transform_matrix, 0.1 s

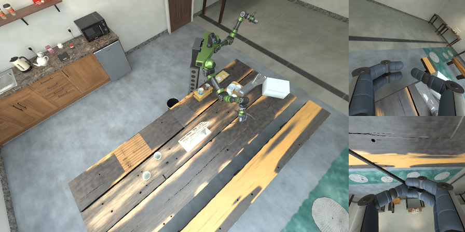R 563 -790 424, 49 -20 -85, 45 89 4, 0, tips 0 -6 129, 12 6 132, -12 3 130. L 583 653 600, 84 20 -51, 42 -83 37, 14, tips 0 16 129, 12 -15 131, -12 -15 131. Base. Camera 122 -1601 1850, -18 43 -89, 96 27 -6
right matrix: -0.752 0.445 0.485 0.563 0.398 0.895 -0.203 -0.790 -0.525 0.040 -0.850 0.424; gripper: 0.000; thumb: 0.000 -0.006 0.129; index: 0.012 0.006 0.132; middle: -0.012 0.003 0.130
left matrix: 0.352 0.420 0.836 0.583 0.521 -0.830 0.198 0.653 0.778 0.366 -0.511 0.600; gripper: 0.014; thumb: 0.000 0.016 0.129; index: 0.012 -0.015 0.131; middle: -0.012 -0.015 0.131
base: 0.000 0.000 0.000

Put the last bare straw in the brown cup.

right matrix: -0.753 0.445 0.485 0.563 0.398 0.895 -0.203 -0.791 -0.524 0.040 -0.851 0.423; thumb: 0.000 -0.004 0.127; index: 0.012 0.001 0.129; middle: -0.012 0.002 0.129
left matrix: 0.352 0.420 0.836 0.583 0.521 -0.830 0.198 0.652 0.778 0.366 -0.511 0.600; gripper: 0.015; thumb: 0.000 0.017 0.130; index: 0.012 -0.015 0.130
base: 0.000 0.007 -0.007
